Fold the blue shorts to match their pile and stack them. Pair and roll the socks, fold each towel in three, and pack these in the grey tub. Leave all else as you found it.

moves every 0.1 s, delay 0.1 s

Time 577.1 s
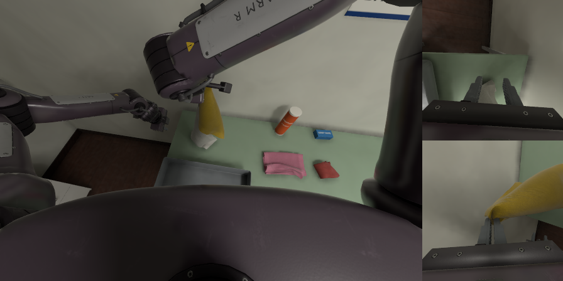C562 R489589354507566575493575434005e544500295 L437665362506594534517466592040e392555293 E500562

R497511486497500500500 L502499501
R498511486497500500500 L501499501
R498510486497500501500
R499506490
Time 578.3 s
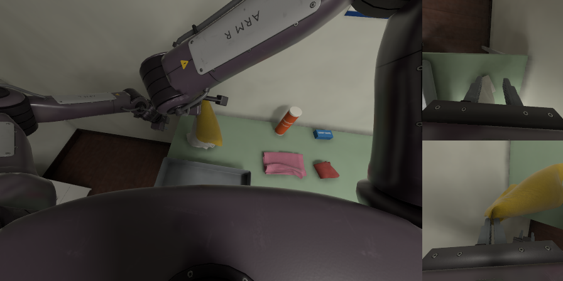C562 R487595348507570571493571430005e542503296 L438665363506594534517466592040e392555293 E500562

hold
hold
R500501496499500499500
R499503494 L501500499
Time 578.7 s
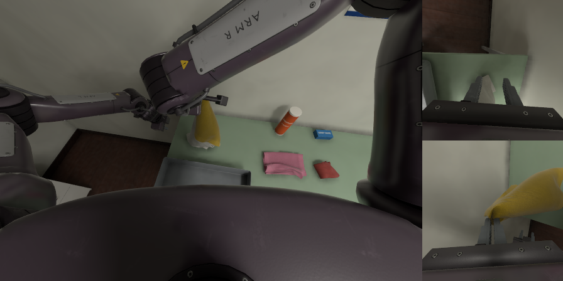C562 R487595347507570571493571430005e541503296 L437665363506594534517466592040e392555293 E500562

R500503495 L500500499
hold
R502499498
hold
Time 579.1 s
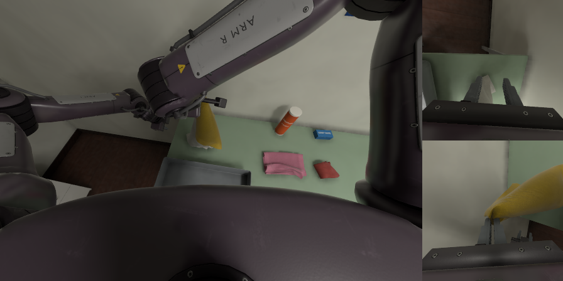C562 R486596346507570571494571430005e541503296 L437665363506594534517466592040e393555293 E500562

hold
hold
hold
hold
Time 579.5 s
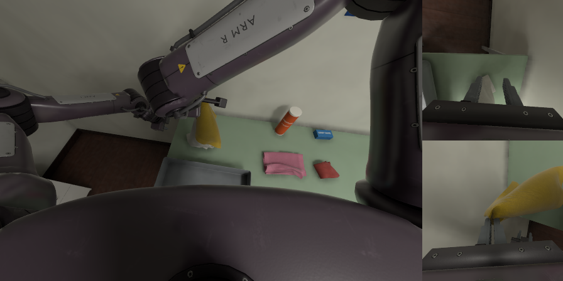C562 R486596346507570571494571430005e540503296 L437665363506594534517466592040e392555293 E500562

hold
hold
hold
hold
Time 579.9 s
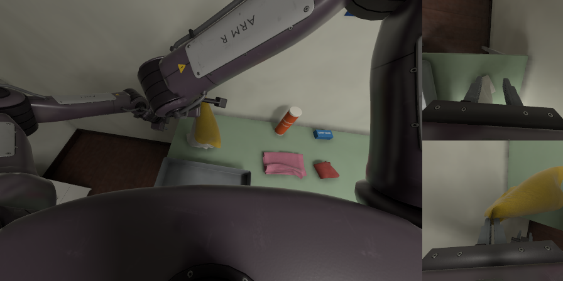C562 R486596346507570571494571430005e540503296 L437665363506594534517466592040e392555293 E500562

hold
hold
hold
hold
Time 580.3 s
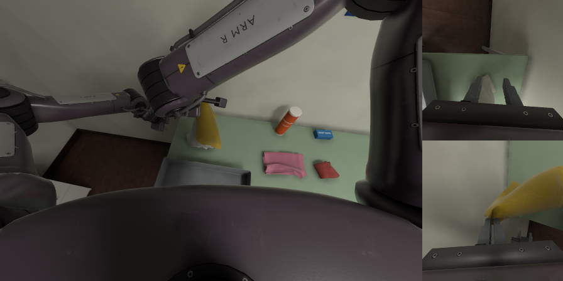C562 R486596346507570571494571430005e540503296 L437665363506594534517466592040e392555293 E500562

hold
hold
hold
hold
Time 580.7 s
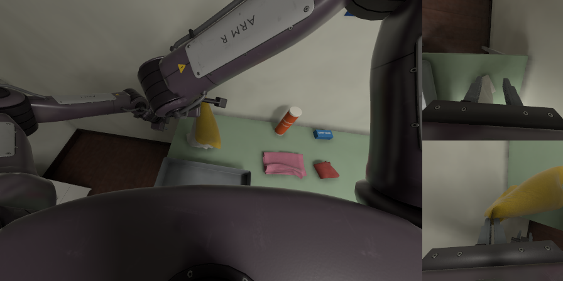C562 R486596346507570571494571430005e540503296 L437665363506594534517466592040e392555293 E500562

hold
hold
hold
hold
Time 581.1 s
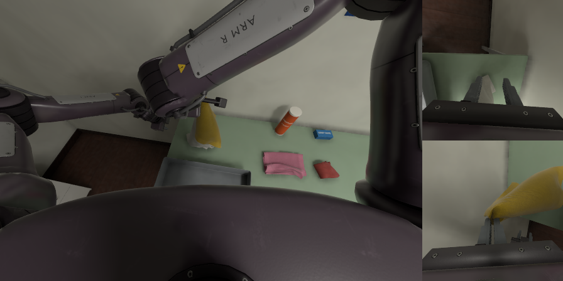C562 R486596346507570571494571430005e540503296 L437665363506594534517466592040e392555293 E500562

hold
hold
hold
hold
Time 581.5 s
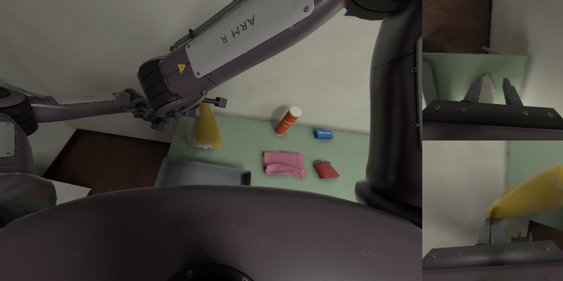C562 R486596346507570571494571430005e540503296 L437665363506594534517466592040e392555293 E500562

hold
hold
hold
hold
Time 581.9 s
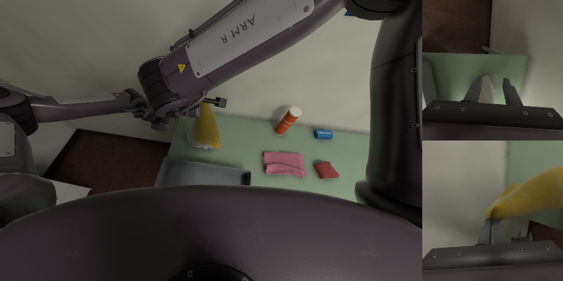C562 R486596346507570571494571430005e540503296 L437665363506594534517466592040e392555293 E500562

hold
hold
hold
hold
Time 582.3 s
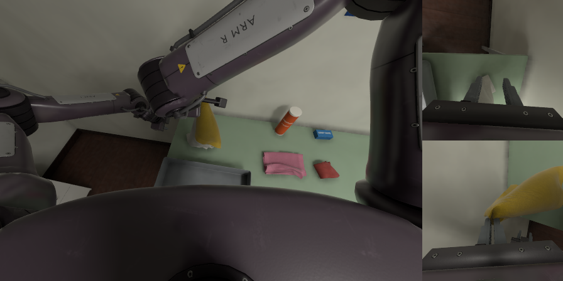C562 R486596346507570571494571430005e540503296 L437665363506594534517466592040e392555293 E500562

hold
B494505499
B483513497
B471522495
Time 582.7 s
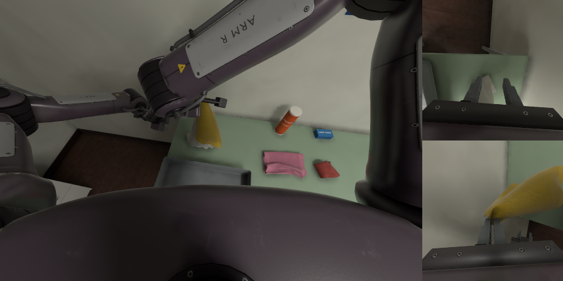C563 R486596346507571570493571429005e539503294 L436665362506594533517466593040e390555291 E500562

B465527494
B465527495
L498499497500500500500 B473521496
L502501503 B486511498
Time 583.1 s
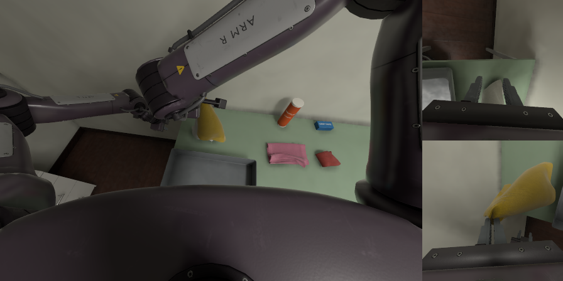C562 R487595347507570571494572431005e542503299 L438665364507594534517465592040e394555296 E500562

hold
hold
R506502505499500501500
hold
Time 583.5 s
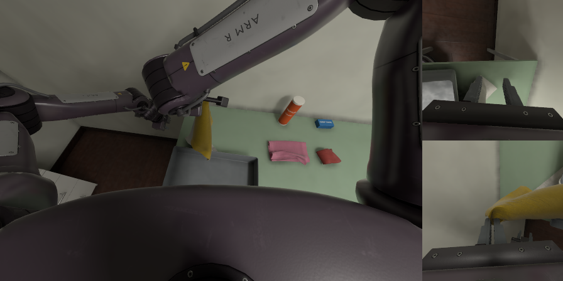C562 R487597347507571570493570429005e540503295 L438666363506594533517467593040e392555293 E500562

hold
hold
hold
hold
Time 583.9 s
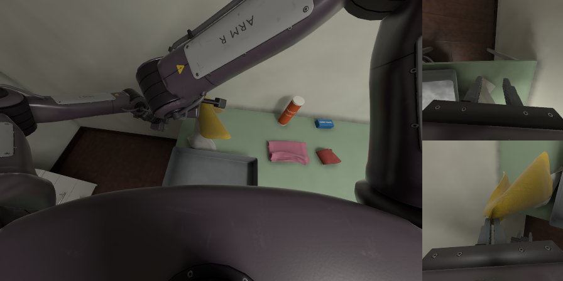C562 R486596346507570571494571430005e541503297 L437665363506594534517466592040e393555294 E500562

hold
R504500501 L503500501
hold
hold
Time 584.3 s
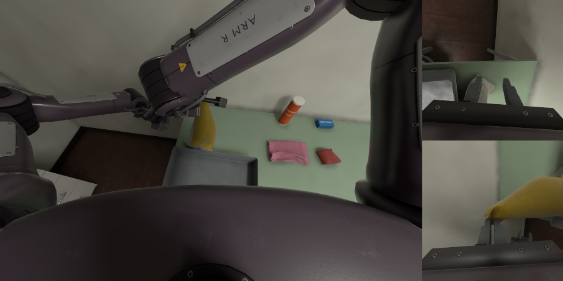C562 R486596346507571570493571430005e540503296 L437665363506594533517466593040e392555293 E500562

hold
hold
hold
hold
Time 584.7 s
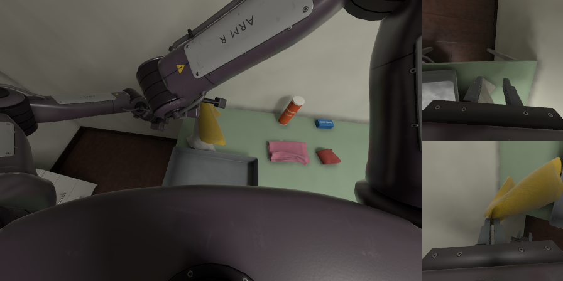C562 R486596346507571571494571430005e541503297 L437665363506594534517466592040e393555294 E500562

hold
hold
hold
hold
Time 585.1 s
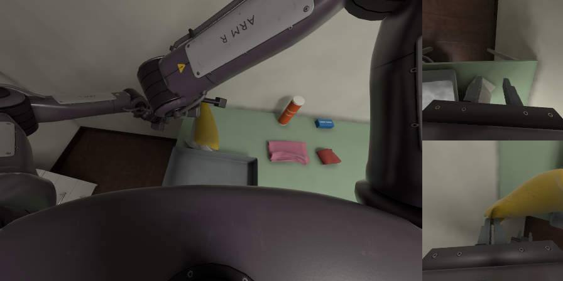C562 R486596346507571570493571430005e540503296 L437665363506594533517466592040e392555293 E500562

hold
hold
hold
hold
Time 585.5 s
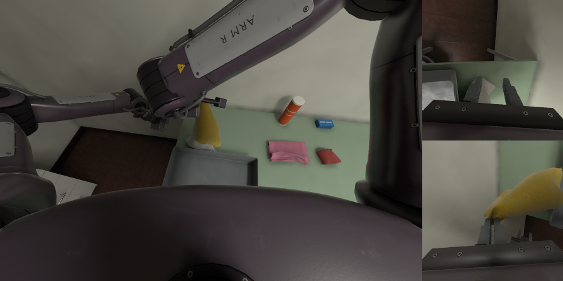C562 R486596346507571570493571430005e540503296 L437665363506594534517466592040e393555293 E500562

hold
hold
hold
hold
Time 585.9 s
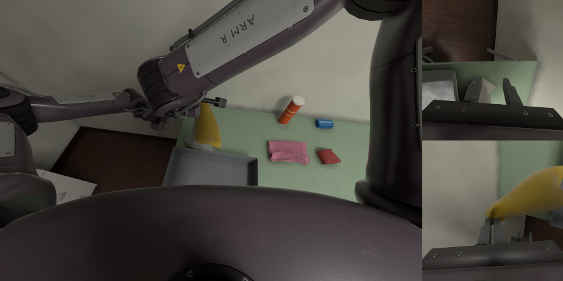C562 R486596346507571570493571430005e540503296 L437665363506594533517466592040e392555293 E500562

hold
hold
hold
hold
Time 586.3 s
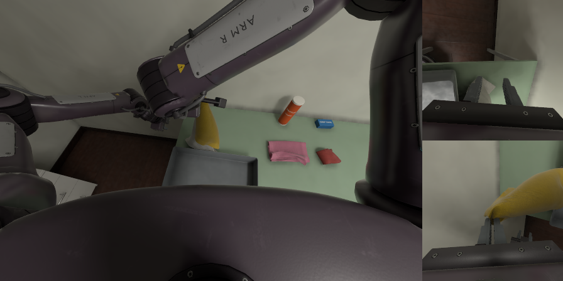C562 R486596346507571570493571430005e540503296 L437665363506594533517466592040e392555293 E500562

hold
hold
hold
hold
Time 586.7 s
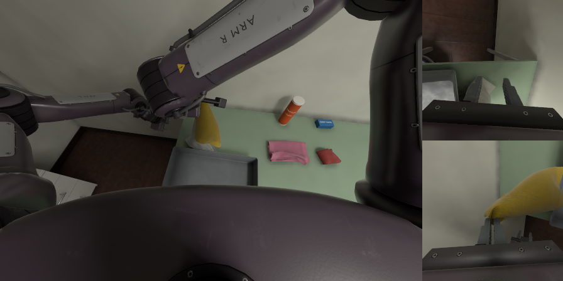C562 R486596346507571570493571430005e540503296 L437665363506594533517466592040e393555293 E500562

hold
hold
hold
hold
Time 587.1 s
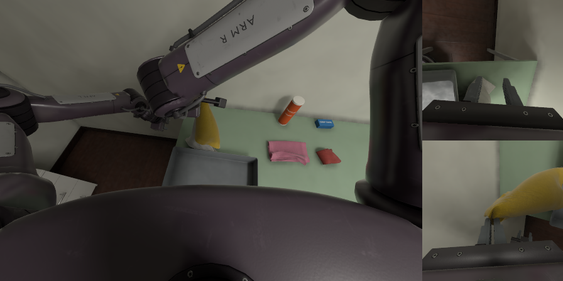C562 R486596346507571570493571430005e540503296 L437665363506594533517466592040e392555293 E500562

hold
hold
hold
hold
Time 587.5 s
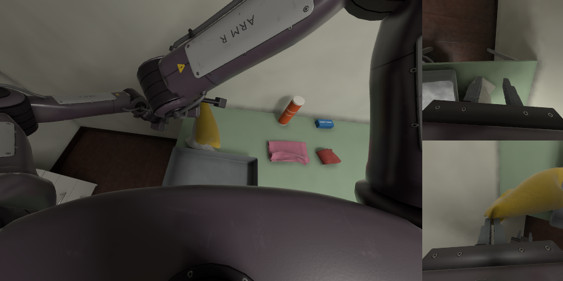C562 R486596346507571570493571430005e540503296 L437665363506594533517466592040e392555293 E500562

hold
hold
hold
hold
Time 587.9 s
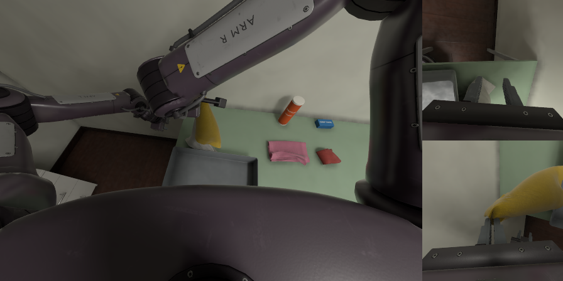C562 R486596346507571570493571430005e540503296 L437665363506594533517466592040e392555293 E500562

hold
hold
hold
hold
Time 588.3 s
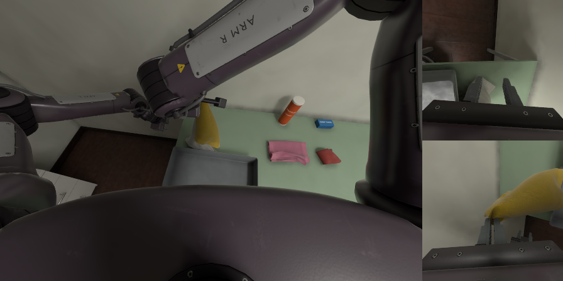C562 R486596346507571570493571430005e540503296 L437665363506594533517466592040e392555293 E500562

hold
hold
hold
hold
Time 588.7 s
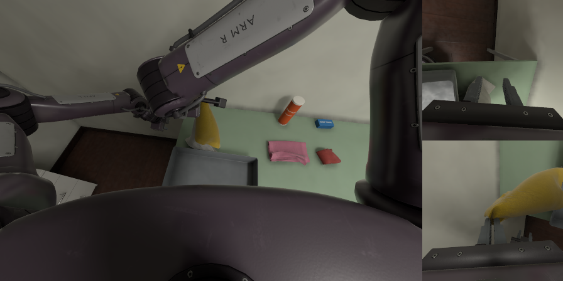C562 R486596346507571570493571430005e540503296 L437665363506594533517466592040e392555293 E500562

hold
hold
hold
hold
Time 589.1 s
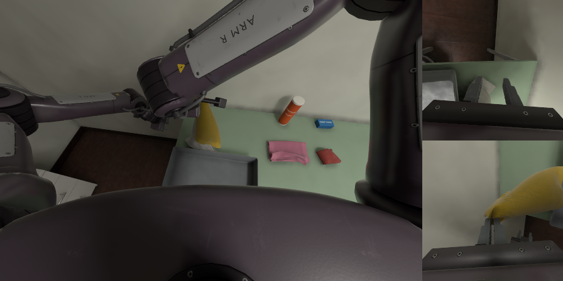C562 R486596346507571570493571430005e540503296 L437665363506594533517466592040e392555293 E500562

hold
hold
hold
hold
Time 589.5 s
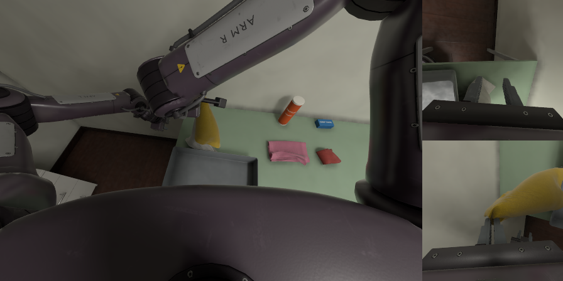C562 R486596346507571570493571430005e540503296 L437665363506594533517466592040e392555293 E500562

hold
hold
R505496495498500500500
R510493490496500500500
R515490485494499501500e519487494
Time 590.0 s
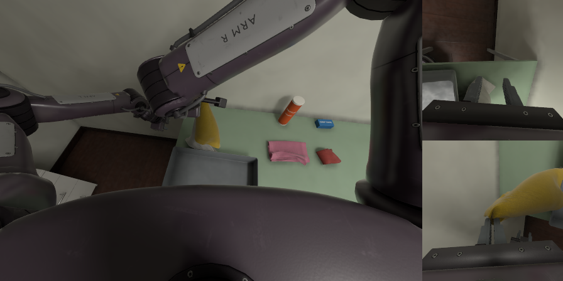C562 R487595345507572569493569428005e544502296 L437665363506594533517466592040e393555293 E500562

R519489482493499501500e522482488
R520490480492500501500e524486490
R519491480491500501500e526492494
R519492481492500501500
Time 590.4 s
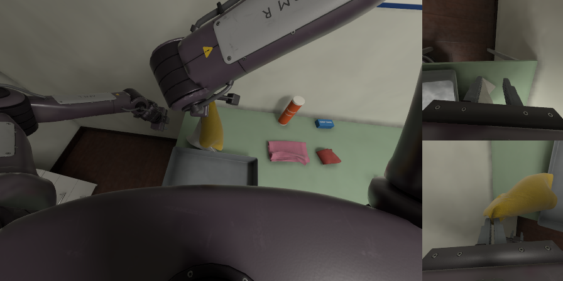C562 R495591338505579561493561421005e554495292 L437665363506594534517466592040e392555294 E500562

R519495481492500501500
R519497480492501500500
R519497479492501500500
R520499478492501501500
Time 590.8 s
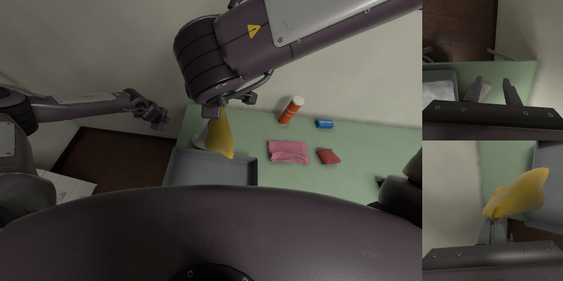C562 R502589330505586551492551415005e565494289 L437665363506594533517466592040e392555293 E500562

R521501477492501501500
R521502476493501501500
R521503475493501501500e522502494
R520504476492501500500e520503494
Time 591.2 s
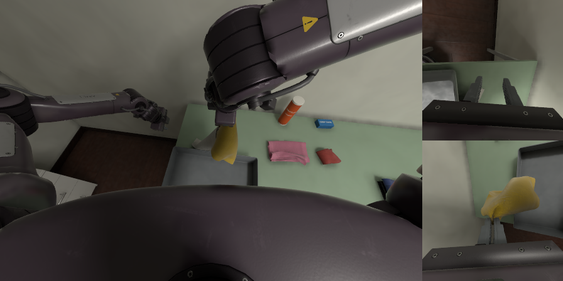C562 R511590320504591541490542410005e576495287 L437665363506594534517466592040e392555293 E500562

R517505478492502500500e518505496
R513507481493502501500e515506499
R509508484493501501500e511507501
R507514488493501501500
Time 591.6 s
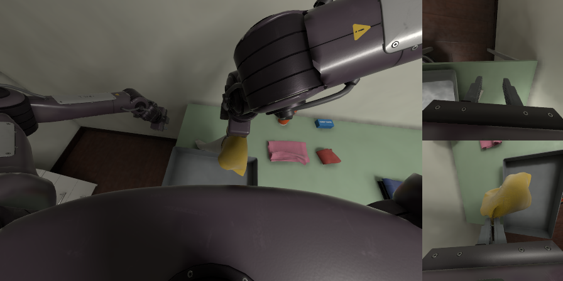C562 R517593312503595531488531406005e583497286 L437665363506594534517466592040e392555294 E500562

R506520490493502501500
R504525491494502501500
R503528491494502501500
R502528490494501500500
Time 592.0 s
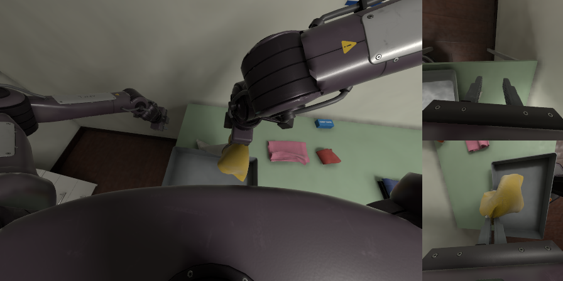C562 R519602308503598521485522404005e584503291 L437665363506594533517466592040e392555294 E500562

R501526490495501501500
R499524489496500501500
R499522488495500501500
R499521487495500501500
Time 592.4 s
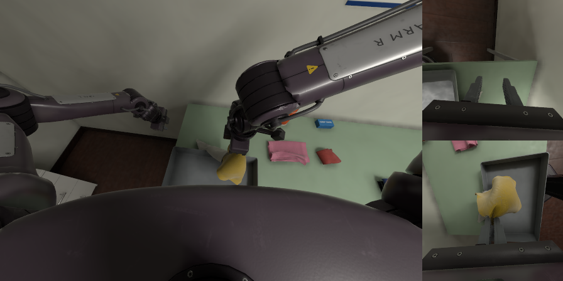C562 R519614303502599514484514402005e582510297 L437665363506594533517466592040e392555293 E500562

R499521486495500501500
R499521485496500501500
R498521485496500501500
R498521484495500500500
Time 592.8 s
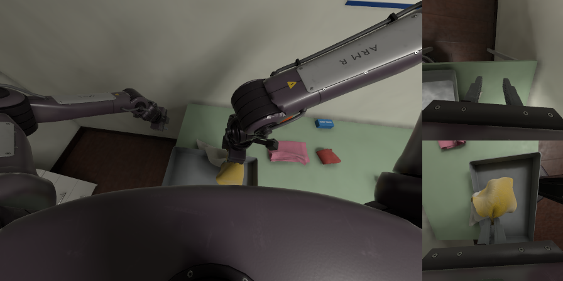C562 R518624298501600507484507402005e579517301 L437665363506594534517466592040e392555293 E500562

R498520483495500500500
R498520482496500501500
R498519481496500501500
R498519480496500501500
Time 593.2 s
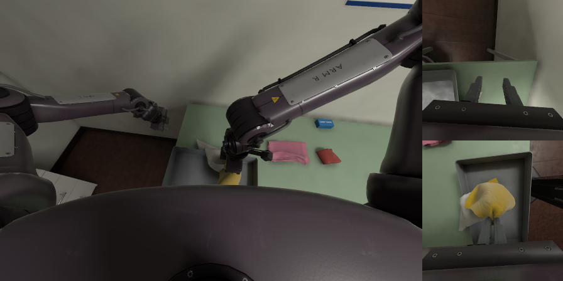C562 R517633291500600500484500401005e576524305 L437665363506594533517466592040e392555293 E500562

R497519480496500501500
R497518479497500501500e489515507
R497518479497500501500e488514506
R496518478497500501500
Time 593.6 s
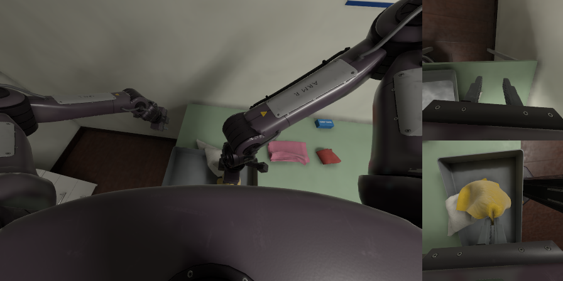C562 R515642282499600495484495401005e571531309 L437665363506594534517466592040e392555293 E500562

R496516478497500501500
R498512481
R499508486498500500500
hold
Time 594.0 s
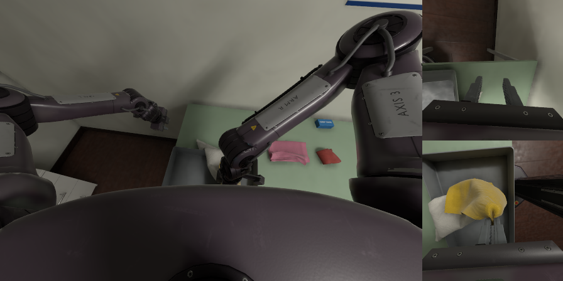C562 R513648274498600492484492402005e567538311 L437665363506594533517466592040e392555293 E500562

R501500497
hold
R501500499
hold
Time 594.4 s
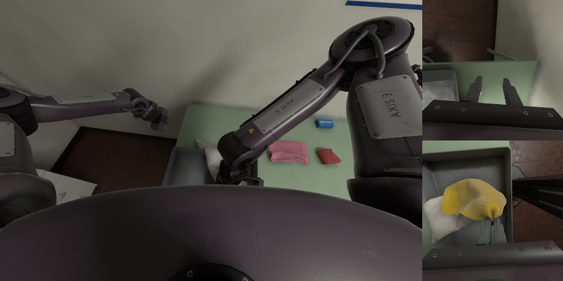C562 R513649273499600491484491402005e567538311 L437665363506594534517466592040e392555293 E500562

hold
hold
hold
hold
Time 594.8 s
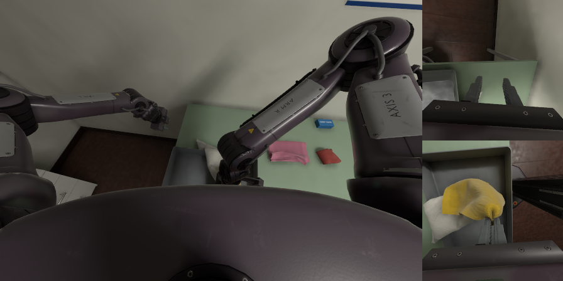C562 R513649274499600491484491402005e567538311 L437665363506594533517466592040e392555293 E500562

hold
hold
hold
hold
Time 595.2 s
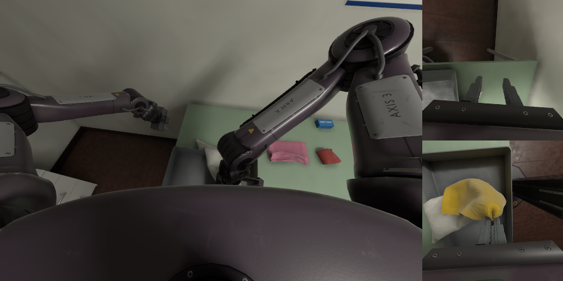C562 R513649274499600491484491402005e567538311 L437665363506594533517466592040e392555293 E500562

hold
hold
hold
hold
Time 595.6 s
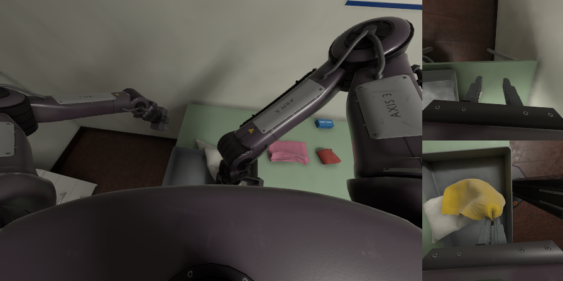C562 R513649274499600491484491402005e567538311 L437665363506594533517466592040e392555293 E500562

hold
hold
hold
hold
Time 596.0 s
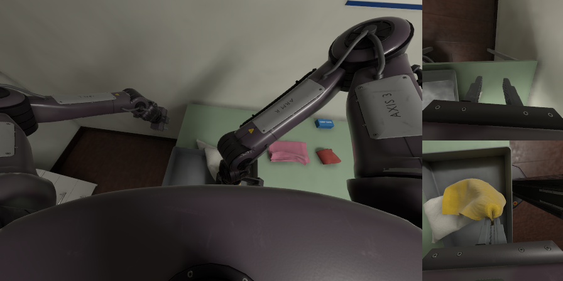C562 R513649274499600491484491402005e567538311 L437665363506594533517466592040e392555293 E500562

hold
L501498499
R501501498
R501504498e501504500 Le500503501
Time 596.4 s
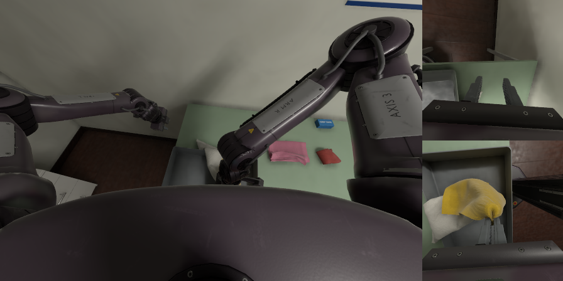C562 R513649274499600491484491402005e566538311 L437665363506594534517466592040e392555293 E500562

R501508499e502508499 Le499506500
R501511499e501512499
R501513499e502513500 Le498507499
R501515499e502515500 Le497508499
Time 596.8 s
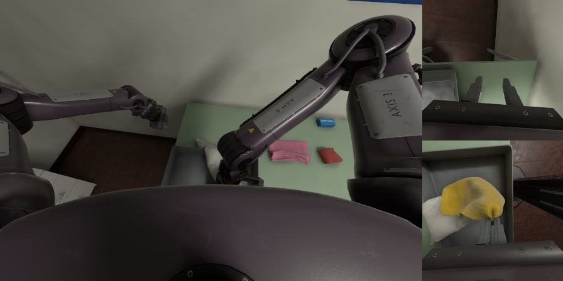C562 R513649273499600491484491402005e566539311 L437660363506594534517466592040e391553292 E500562

R501518498e502518500 L501498499e497511498
R501519499e502519500 Le497511498
R501519499e502519500 Le498510499
R501520499e502519500 Le498510499
